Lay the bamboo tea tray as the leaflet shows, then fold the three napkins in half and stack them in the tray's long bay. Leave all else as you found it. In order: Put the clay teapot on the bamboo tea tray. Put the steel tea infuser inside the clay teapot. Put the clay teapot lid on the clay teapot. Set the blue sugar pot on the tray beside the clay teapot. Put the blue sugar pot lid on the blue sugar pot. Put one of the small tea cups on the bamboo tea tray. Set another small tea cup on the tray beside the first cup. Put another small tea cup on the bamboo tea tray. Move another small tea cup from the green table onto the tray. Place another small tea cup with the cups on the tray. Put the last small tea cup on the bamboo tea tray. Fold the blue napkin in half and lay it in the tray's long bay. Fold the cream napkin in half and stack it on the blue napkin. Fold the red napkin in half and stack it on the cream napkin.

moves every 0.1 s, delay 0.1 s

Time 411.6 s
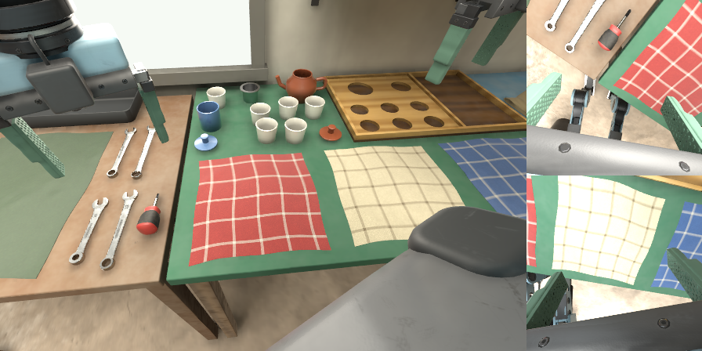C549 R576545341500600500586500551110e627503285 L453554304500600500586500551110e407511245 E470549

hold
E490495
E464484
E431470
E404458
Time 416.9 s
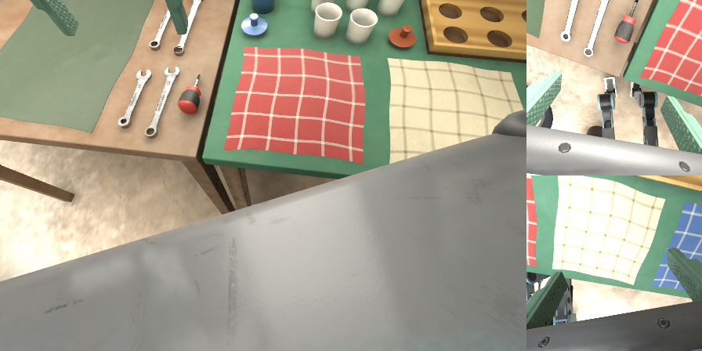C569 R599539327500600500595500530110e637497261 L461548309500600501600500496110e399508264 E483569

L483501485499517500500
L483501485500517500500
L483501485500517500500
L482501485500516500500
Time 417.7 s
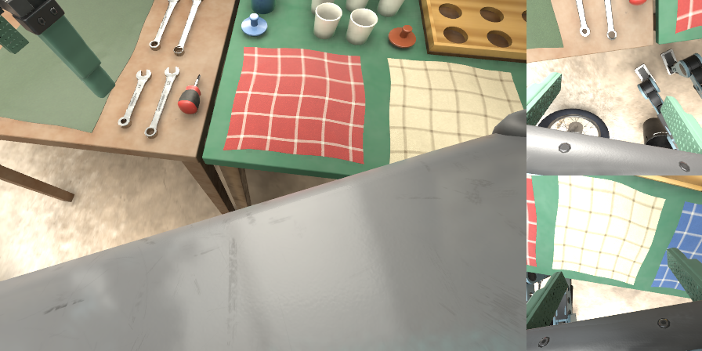C569 R599539327500600500595500530110e637497261 L446549296500600501585501448110e384513252 E483569

L482501485500517500500e486503483
L483501485500516500500
L483501485500516500500
L483500486500517500500
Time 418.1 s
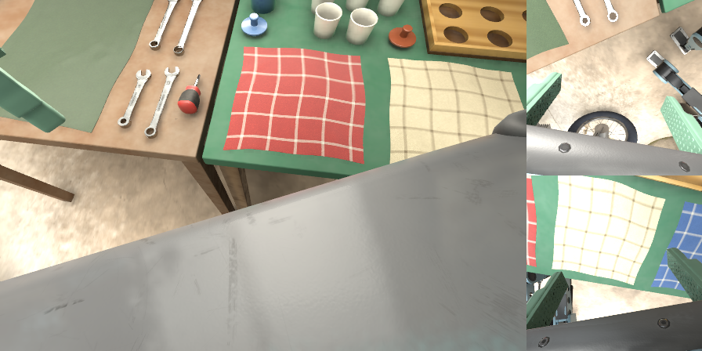C569 R599538327500600500595500530110e637497261 L440549290500600500572500430110e380514247 E483569

L482501485499517500500
L482501485499517500500
L483501485500516500500
L484501486500516501500
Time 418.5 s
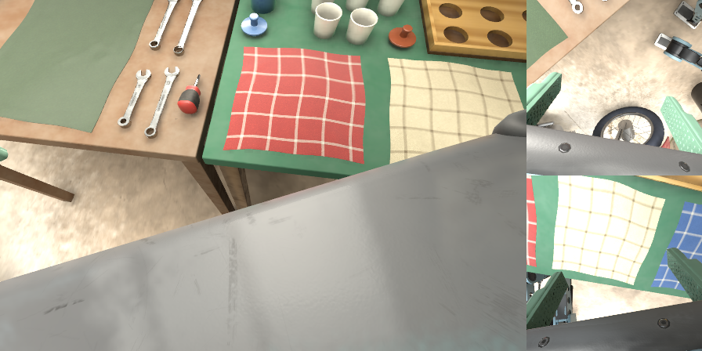C569 R599538327500600500595500530110e637497261 L432549283500600500552500415110e374518239 E483569

L485501487500515501500
L488501490500511500500
L492500494500507500500
L497500497
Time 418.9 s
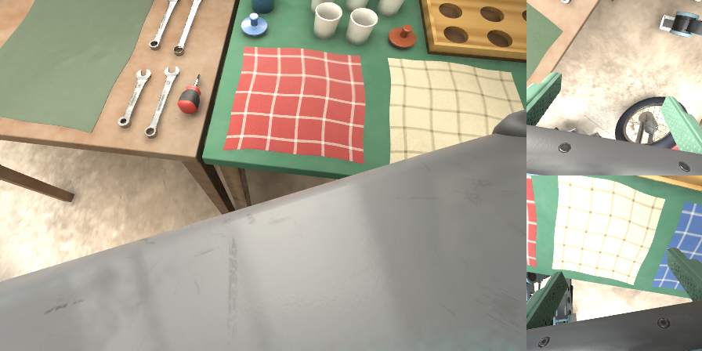C569 R599538327500600500595500530110e637497261 L426550278500600500532500405110e370521231 E483569

hold
L500500500
hold
hold
B500498499
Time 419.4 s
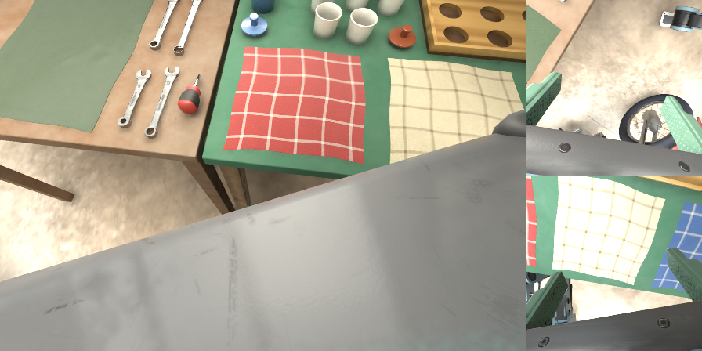C569 R599538327500600500595500530110e637497261 L425550277500600500530500405110e370521231 E483569

B501495497
B502492494
B502488492
B503484490
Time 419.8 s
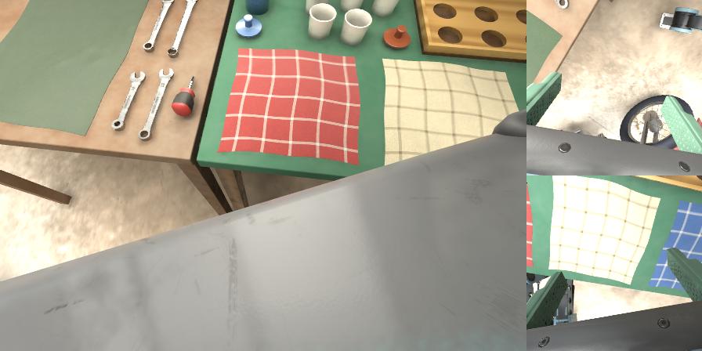C569 R599538327501600500595499530110e637497261 L425550277500600500530500405110e370521231 E483569

B504481488
B504478485
B504475483
B505472482
